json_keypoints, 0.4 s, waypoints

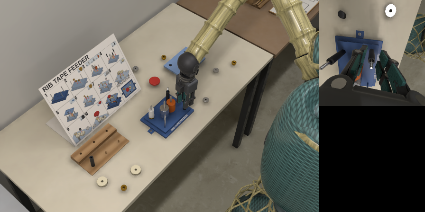R 581 -96 83, 0 0 -100, -92 40 0, 32. Base. Camera 154 985 1486, 28 -56 -78, -89 -46 0
{"arm": {"points": [580.9, -96.2, 203.0, 604.9, -106.2, 83.0, 557.3, -85.6, 83.0]}, "base": [0.0, 0.0, 0.000]}

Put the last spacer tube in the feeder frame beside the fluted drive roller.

{"arm": {"points": [582.8, -93.7, 253.5, 606.7, -103.7, 133.5, 559.3, -83.2, 133.5]}}
